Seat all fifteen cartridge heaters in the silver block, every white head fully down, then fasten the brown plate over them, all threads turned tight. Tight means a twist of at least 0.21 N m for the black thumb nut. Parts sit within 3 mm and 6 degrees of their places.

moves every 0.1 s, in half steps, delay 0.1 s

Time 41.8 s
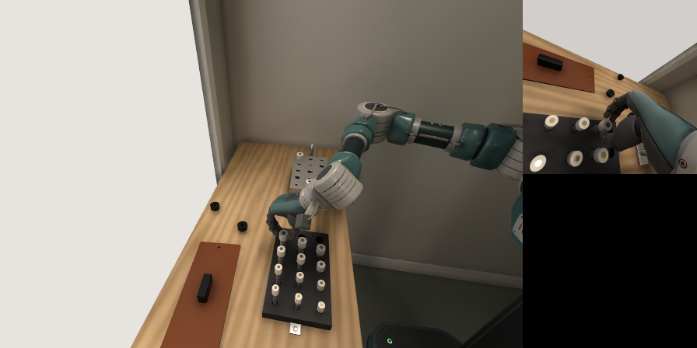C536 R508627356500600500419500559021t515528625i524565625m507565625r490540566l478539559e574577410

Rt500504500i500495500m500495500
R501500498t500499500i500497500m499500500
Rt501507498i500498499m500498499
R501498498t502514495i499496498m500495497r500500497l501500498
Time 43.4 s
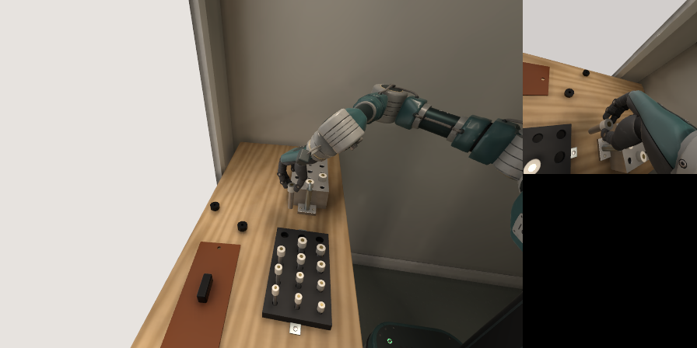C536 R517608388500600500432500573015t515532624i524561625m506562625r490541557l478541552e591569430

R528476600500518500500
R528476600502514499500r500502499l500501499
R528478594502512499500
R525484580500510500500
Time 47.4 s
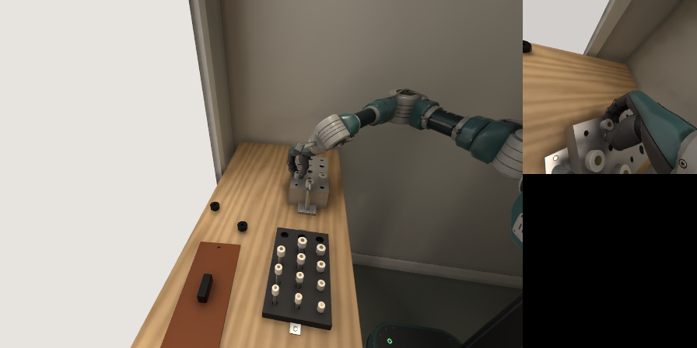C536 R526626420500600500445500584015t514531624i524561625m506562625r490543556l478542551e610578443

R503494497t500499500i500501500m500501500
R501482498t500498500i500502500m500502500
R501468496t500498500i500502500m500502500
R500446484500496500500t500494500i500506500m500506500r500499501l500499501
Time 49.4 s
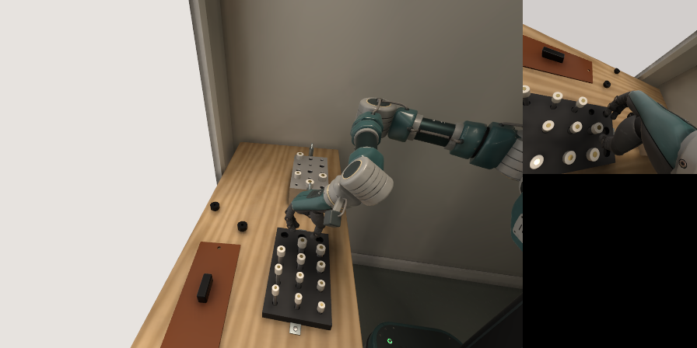C536 R521623353500600500419500559036t514521624i524573625m506572625r490540566l478539559e576576413

R504504499
hold
hold
hold
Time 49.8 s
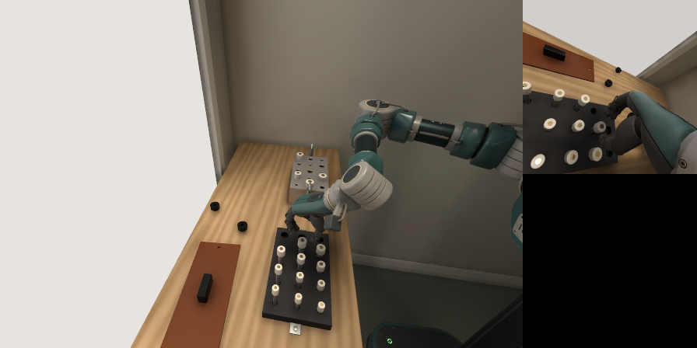C536 R521625353500600500420500559036t514521624i524573625m506572625r490540566l478539559e576576413

R499506498t501504500i500497500m500496500
R499514498
R501524498t500504500i500497500m500496500
R501528498t500503500i500497500m500496500
R501524498t500503500i500497500m500496500
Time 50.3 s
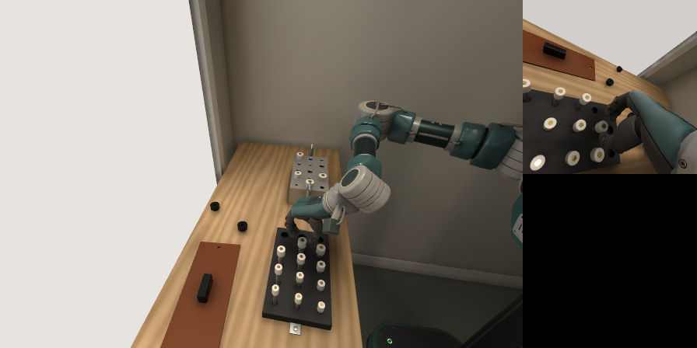C536 R520628353501600500420500559029t515525624i524570625m506569625r490540566l478539559e576577413

R501516498t500503500i500497500m500496500
Rt500503500i500497500m500496500
Rt500503500i500497500m500496500
Rt500503500i500497500m500496500
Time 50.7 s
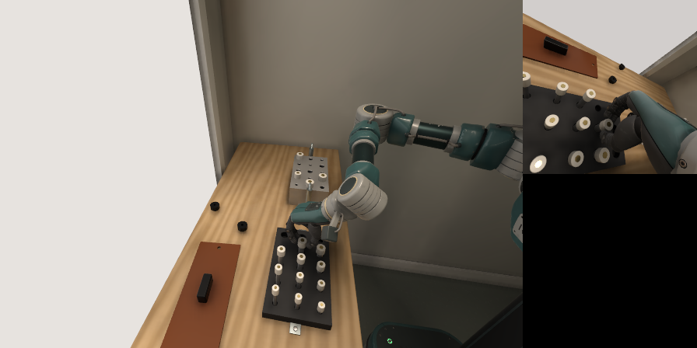C536 R520632353501600500420500559021t515528624i524566625m506563625r490540566l478539559e576579413

Rt500501500i500497500m501500500
Rt500499500i500497501m500501500
R501494498i500497501
R501482498i500495500
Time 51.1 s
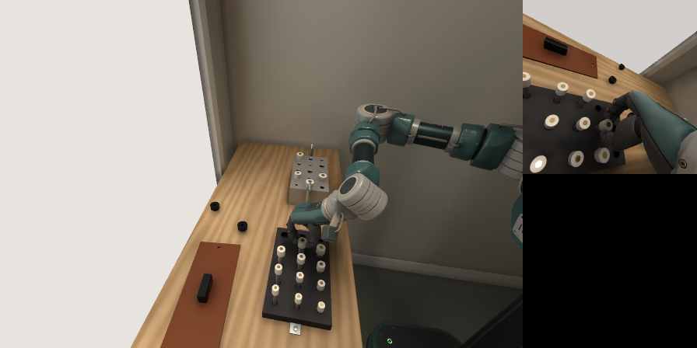C536 R520632353500600500420500559020t515528624i524562626m506563625r490540566l478539559e576579413

R502468499i500493500
R502450501i500493500
R504434505500504500500i500494500
R508416521500508500500t500503500i499498499m500498500
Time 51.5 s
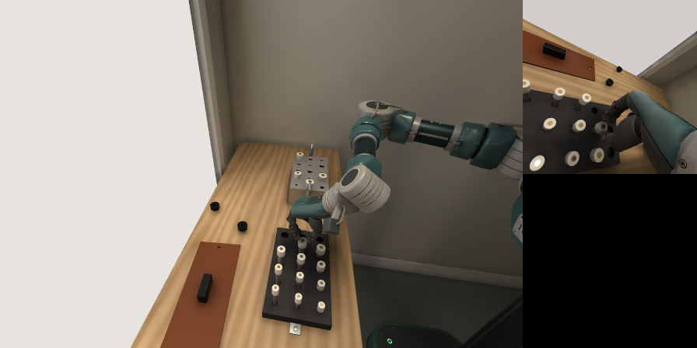C536 R520625354500600500420500559017t515528624i524556626m506563625r490540566l478539559e576576413

R511410540500512500500t501510498i499496498m500495498r500500498l501500499e525434524
R516418566500514500500t500505500i500497500m500495500r499500500l501500500e545422541
R521432583500514500500t500504500m500496500r500500501e558436552
R524452595500514500500t499502501m500497501r500500501l500500501e562468557
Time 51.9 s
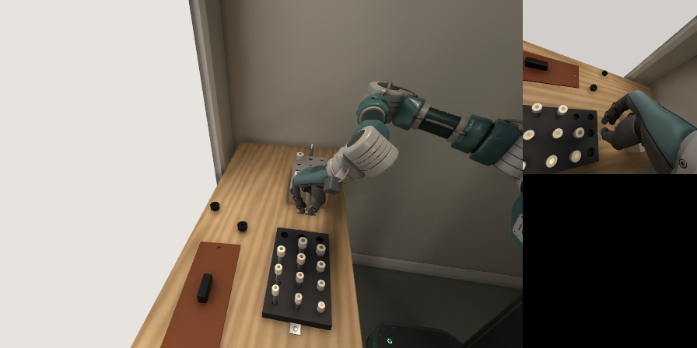C536 R523606365500600500425500567006t516534624i524551626m506559625r490540565l479539559e585560422

R524466601502512499500t499503500m500495500
R525480605502512499500t500504500m500495500
R527486605500512500500t500505500m500495500
R527488605500512500500m500496500
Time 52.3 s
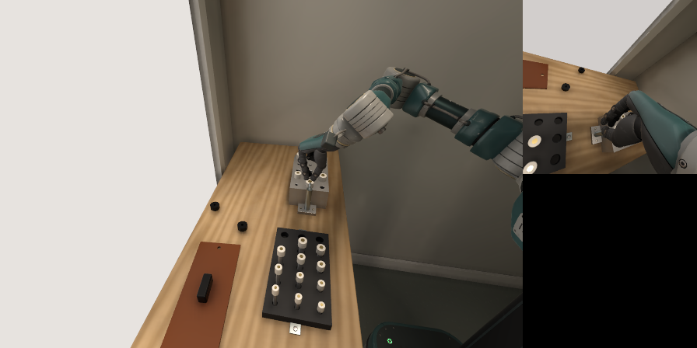C536 R528599388500600500432500573000t515537624i524550626m506553625r490540566l479539560e600560435

R528490606502512499500t500504500
R526494607502512499500t500503499i499498499m500499499
R525500605500510500500t501509497i498495498m500496498r500500498l500500498
R526516599500510500500t502515494i498492497m499492496r500500497
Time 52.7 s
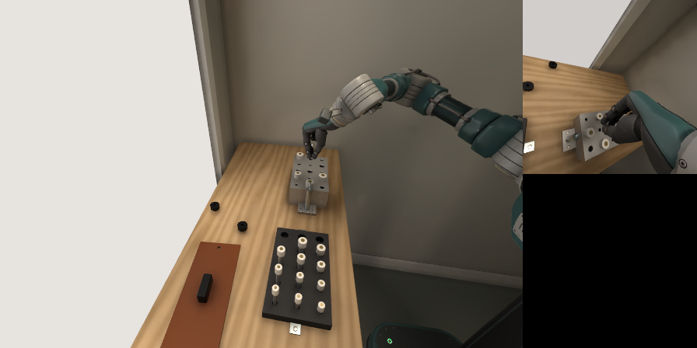C536 R533598408500600500438500578000t515540624i524550626m506551625r490540566l479539560e611563442

R525534591502510499500t501507497i499496498m500496498r500500497l501500497
R517550560502510499500t500502499i500499499m500499499r500500497l501501497
R508556529502508499500r500500497
R502546508m500499500l500500498
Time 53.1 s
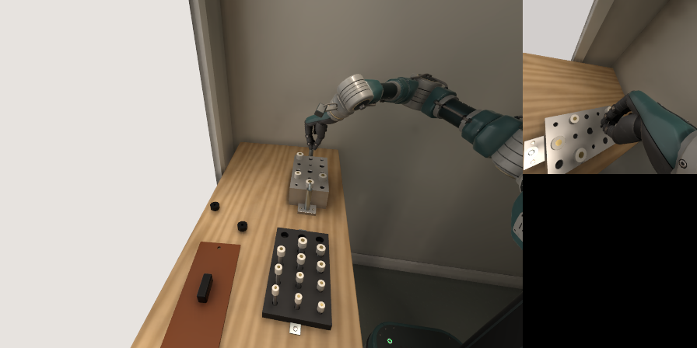C536 R538606428500600500444500583000t515541624i524550625m506550625r490540562l479540556e624569447

R502530499r500501498l500500499
R503512497501500502500
Rr500501500
hold
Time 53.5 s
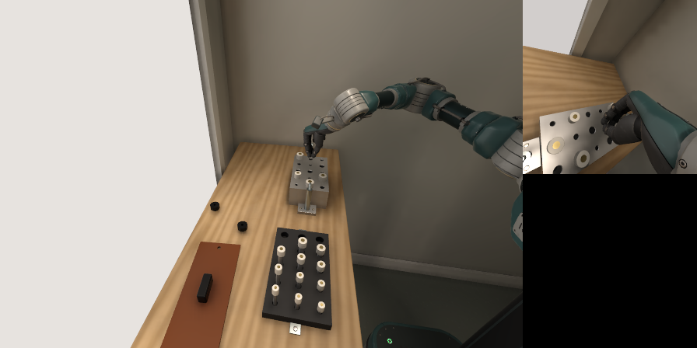C536 R538612429500600500445500584000t515541624i524550625m506550625r490541560l479540555e624571448

hold
hold
R499492488500498500500t500501500i499500500m500501500
R496484472500496500500t500492501i501509502m500510501r500500502l500500502e488486495
R488486443500492500500t500483501i502518501m500516500r500501503
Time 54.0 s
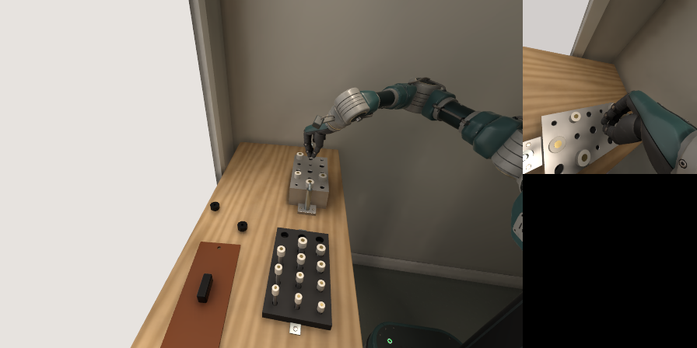C536 R538611427500600500444500583000t515541624i524551625m506551625r490541561l479540555e624570448

R483492416500492500500t500481501i501520500m500520500r500500504
R479500396500490500500t500486500i499515499r500500502l500500502
R477502390500488500500m500508500r500500502
R477506390500486500500r500499502
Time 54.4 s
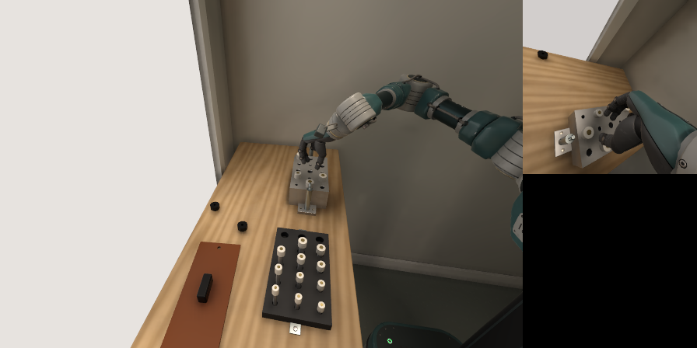C536 R534610409500600500439500579034t515522625i524572626m506571625r490541564l478540557e614567444

R478506390500486500500l500500501
R477506388500484500500l500499501e429488453
R477506388500484500500l501499501e429488447
R477506390500486500500e432490444
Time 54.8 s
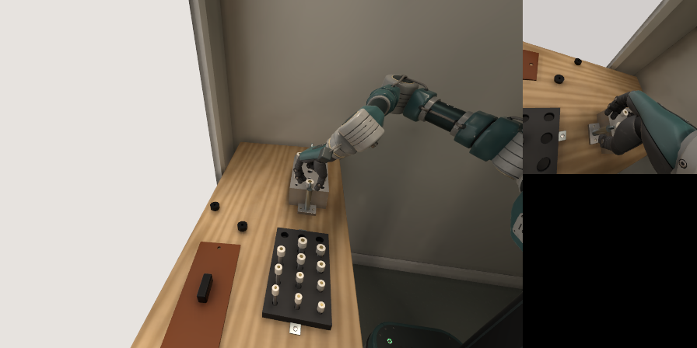C536 R528611385500600501430500571037t515520624i524573625m506573625r490540566l478540559e598565434

R477508390498488501500
R478518392498486501500
R480528400500486500500
R485540425501488502500
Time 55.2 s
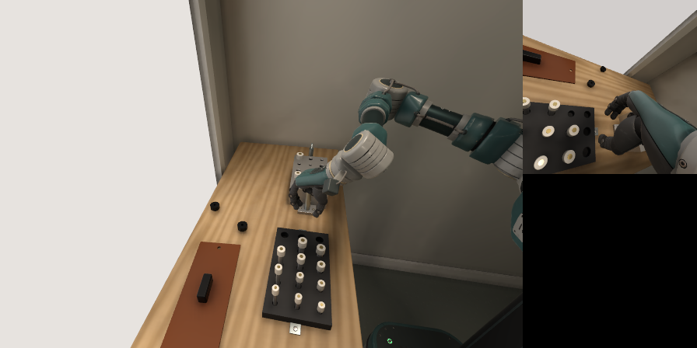C536 R523615362501600500423500564037t515520624i524573625m506573625r490540566l479539559e583564421

R491550453501490502500
R498542478498494501500
R502528491
R502512499
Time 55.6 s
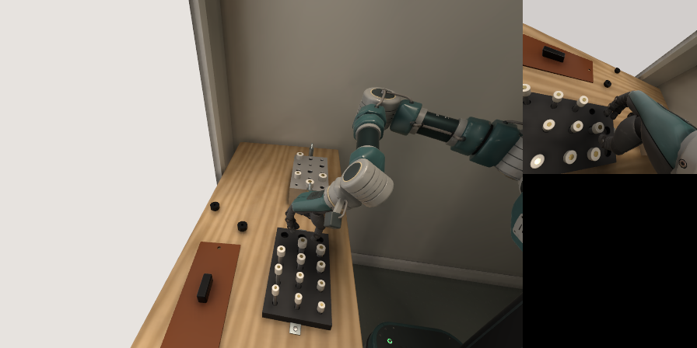C536 R521624353500600500420500560037t515520624i524573625m506573625r490540566l479539559e576568413

R502504499
hold
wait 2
R501506498t500505500i500495500m500495500
R501514496
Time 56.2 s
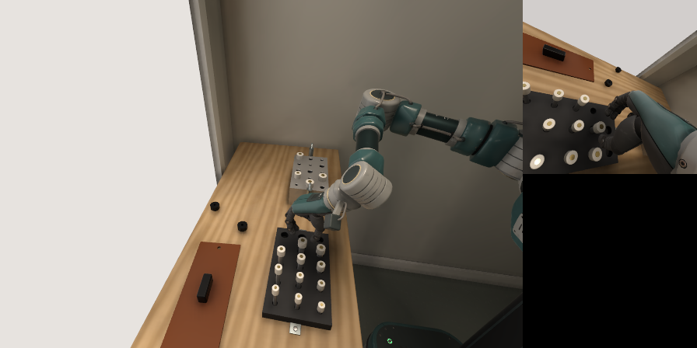C536 R521625353500600500420500559037t515520624i524573625m506573625r490540566l479539559e576569413

R501524496t500505500i500495500m500495500
R501528496t500505500i500495500m500495500
R501522498t500504500i500495500m500495500
R501514498t500504500i500495500m500495500
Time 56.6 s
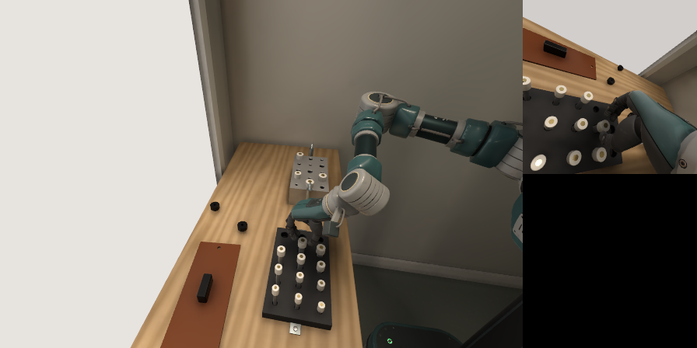C536 R521630353500600500420500560026t515526624i524567625m506567625r490540566l479539559e576571413

R501506498t500504500i500495500m500495500
R501502498t500504500i500495500m500495500
Rt500501500i500499500m500499500
Rt500507498i499497499m500497498r500500499
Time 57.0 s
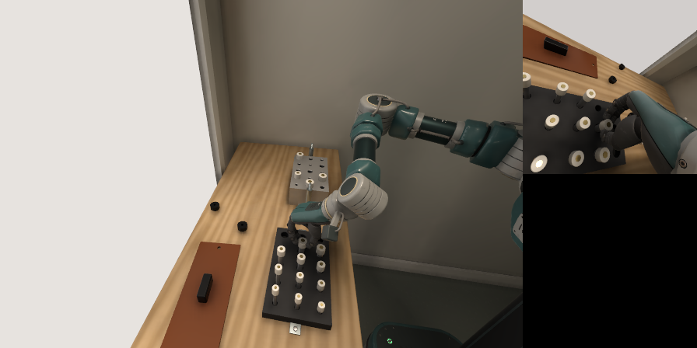C536 R521632353500600500420500560017t515529625i524561626m506562626r490540566l479539559e575572413

Rt501514496i499494498m500494497r500500497l500500498
Rt502518494i499492497m499491496
Ri499492497r500500497l501500497
Rt501517494i498491497m499490496r500500497
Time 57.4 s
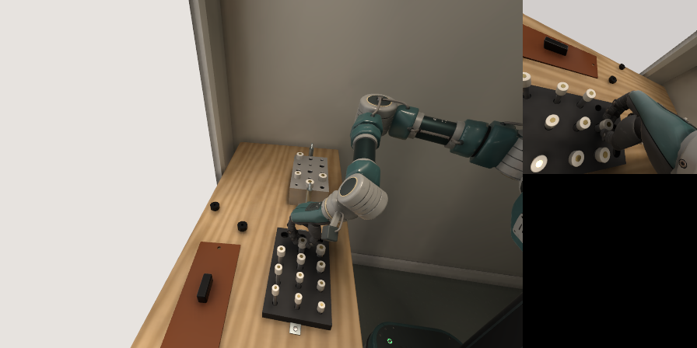C536 R521632353500600500420500560015t515531624i524561625m506562625r491540564l479539557e575572413

Rt501517495l501500498
Rr500500497l500500498
hold
R502496499r499500497l500500498
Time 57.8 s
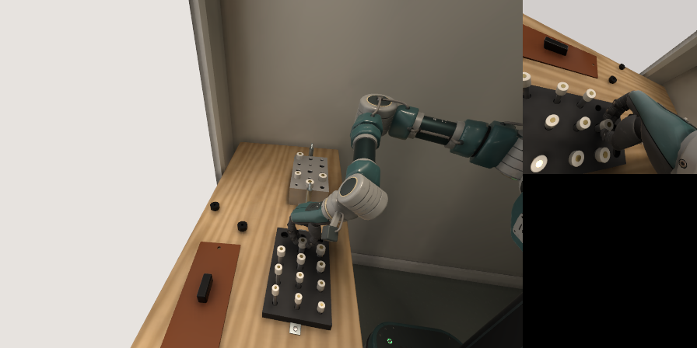C536 R521632353500600500420500560015t515531624i523561625m505561625r491540560l479539555e575572413

R502488499
R501474498r500501498l500501498
R501458498
R502442499500502500500
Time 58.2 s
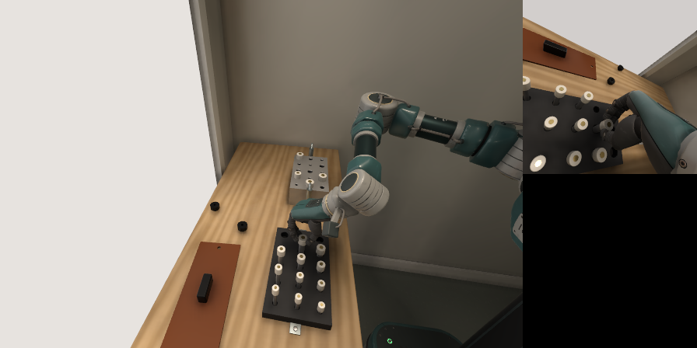C536 R521627353500600500420500559015t515531624i523561625m505561625r490540558l479540552e576570413

R504424513500506500500r499501499l500501499
R509410531502510499500
R515410554502512499500
R519424574500514500500r500501499l500501499
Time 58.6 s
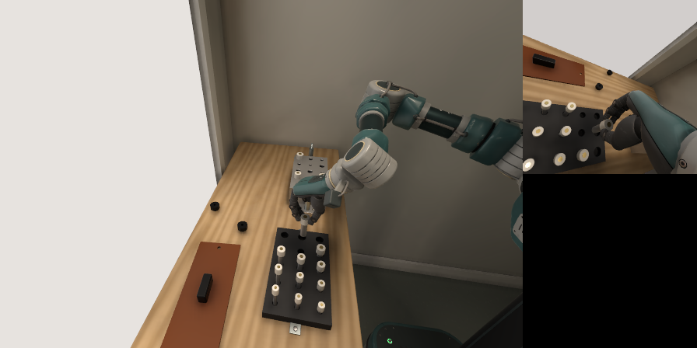C536 R522609360500600500424500564015t515531624i523561625m505561625r490541557l478541552e580561417

R523444589500514500500
R524460599500512500500
R525472603500512500500
R527482605502512499500
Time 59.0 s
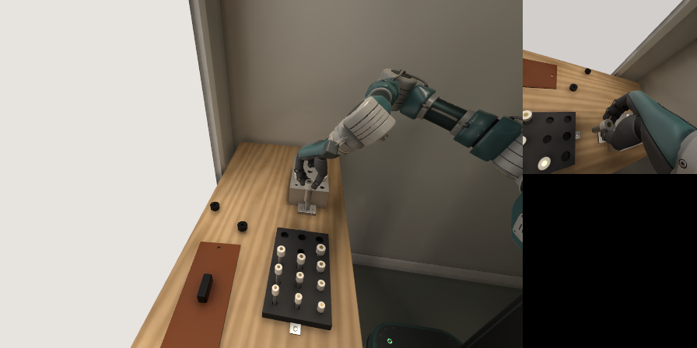C536 R527600382500600499430500572015t515531624i523561625m505561625r490542556l478542551e594559430

R527488605502512499500
R526490607502512499500
R526492607500512500500
R528496606500510500500
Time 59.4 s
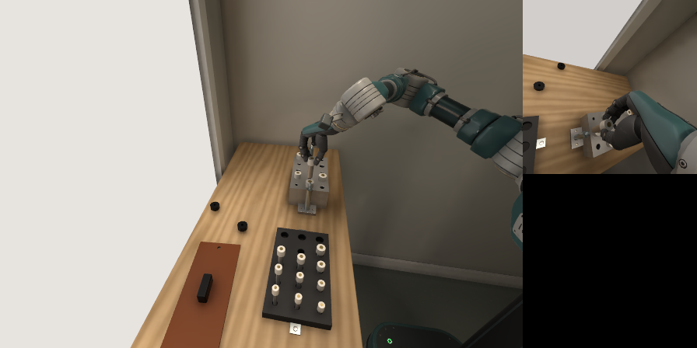C536 R532598402500600500436500577015t515531624i523561625m505561625r490542556l478542551e605561438

R527506603502510499500
R525522597502512499500
R519542576500510500500
R512556544501508502500t500517494r500501500
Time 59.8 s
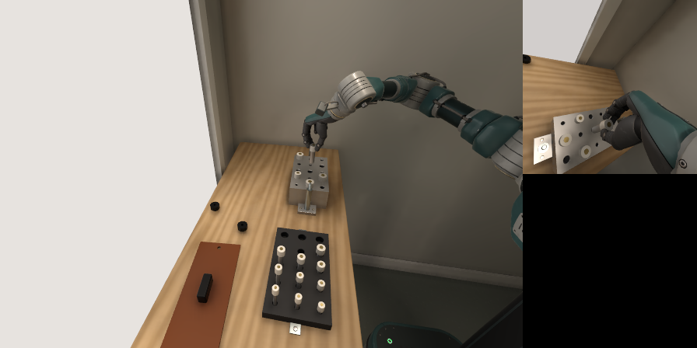C536 R537601424500600500443501582015t515531624i523561625m505561625r490542556l478542551e620566446

R507554517502506501500
R503538503e507506502
R501520498500500500500
hold
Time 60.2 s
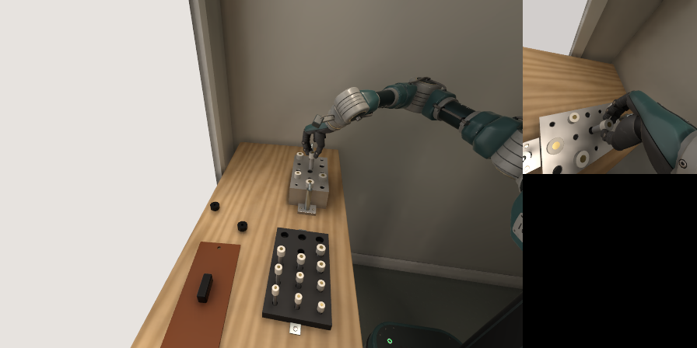C536 R538612429500600500445500584015t515531624i523560625m505561625r490543556l478542551e625570448

hold
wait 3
R501500498
R499504498
R499508498
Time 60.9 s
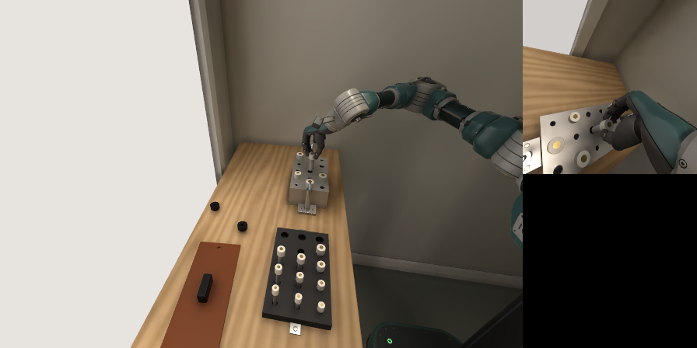C536 R538612429500600500445500583015t514531624i523560625m505561625r490543556l478542551e625570448

R499510496
R501510496
R503510497
R503510497
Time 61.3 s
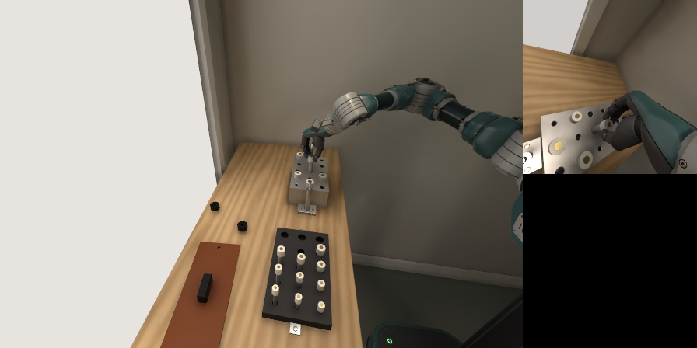C536 R538615429500600500445500584015t514531624i523560625m505561625r490543556l478542551e624571448

R501508498
R501508498
R501508498
R503510497
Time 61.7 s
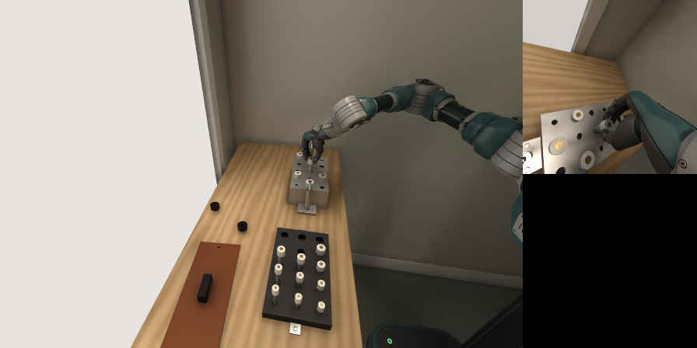C536 R538617429500600500445500584015t514531624i523560625m505561625r490543556l478542551e624571448

R503510497
R501510498
R501508498
R501508498
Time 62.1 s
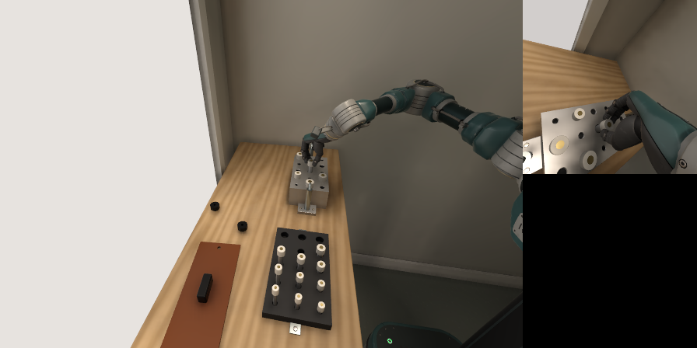C536 R538619429500600500445500584015t514531624i523560625m505561625r490543556l478542551e625572448

R501508498
R501508498
R501508498
R503510497
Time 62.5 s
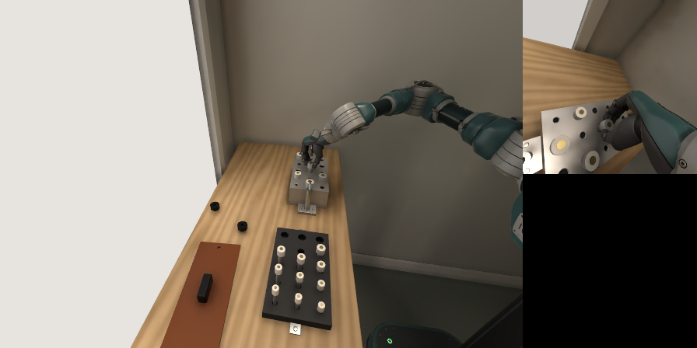C536 R538622429500600500445500584015t514531624i523560625m505561625r490543556l478542551e624573448

R503510497
R501508498
R501508498
R501510498
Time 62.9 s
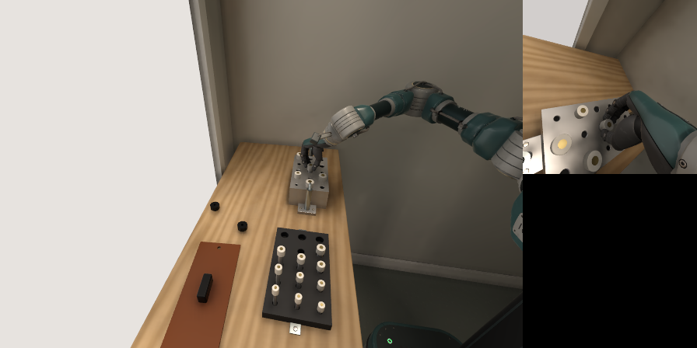C536 R538624429500600500445500584015t514531624i523560625m505561625r490543556l478542551e625573448

R501510498
R501506498
hold
hold
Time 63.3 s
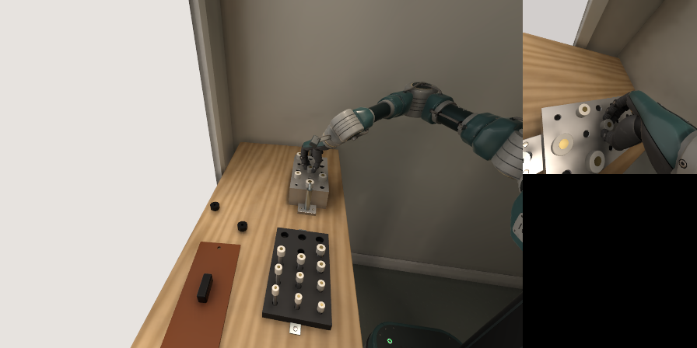C536 R538626429500600500445500584015t514531624i523560625m505561625r490543556l478542551e624574448

hold
Rt500509498i499496499m500495499
R503496497t500499500i500499500m500499500
Ri500501500m500501500
R501492498t500499500i500502500m500501500
R501484498t500499500i500502500m500502500
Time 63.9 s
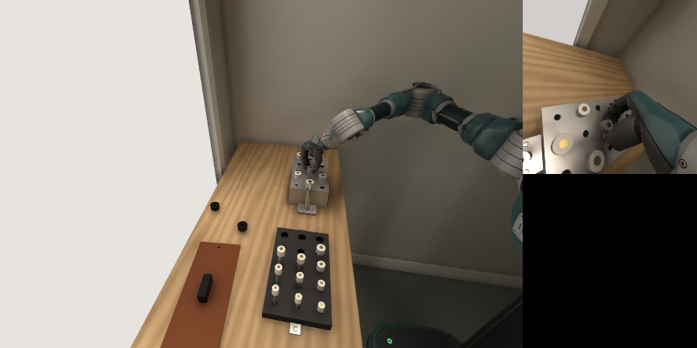C536 R538626429500600500445500584018t514529624i524562626m505563626r490543556l478542551e625574448

R501470496t500498500i500503500m500503500
R501448489500498500500t500492500i500509500m500510499r500499502l500499503
R500432477500494500500i500509500r500498506
R498436449500490500500t501494500m501506500r500499505l501498506
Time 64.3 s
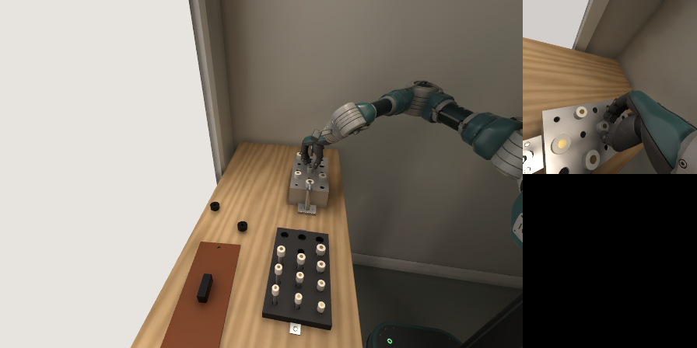C536 R538617427500600500444500583029t514524624i524568626m505569625r490542557l478541552e624571448

R497452422500486500500m501502500l500499503e465472485
R494472404500486500500r500500502l500500503e453474480
R494488398500488500500r500500502l500500502
R496502395500490500500
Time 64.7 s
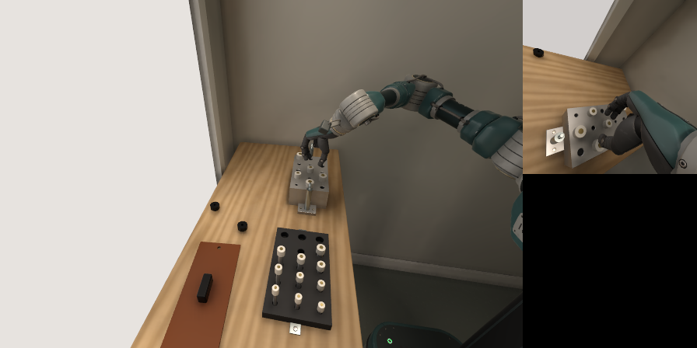C536 R537609413500600500437500578037t515521624i524573626m506573625r490541562l478540556e617567445

R496510395500490500500r500500502
R496512395500488500500r500500502l500500501
R496512395500488500500
R496510395500488500500r500499501
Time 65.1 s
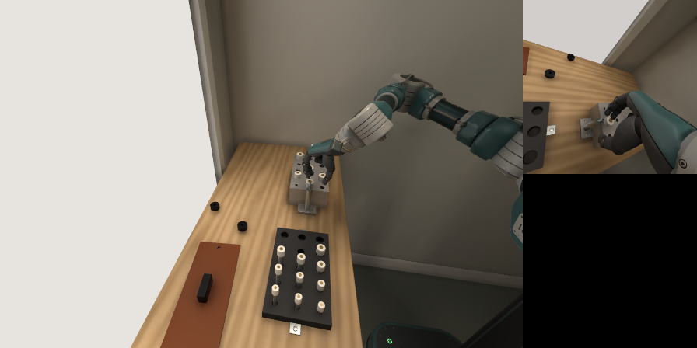C536 R535611388500600500430500572037t515520624i524573626m506573625r490541565l478540558e599565435

R496512397500488500500r500499501l501499501
R496518397500490500500
R497524399500490500500e438498441
R497534407498490501500
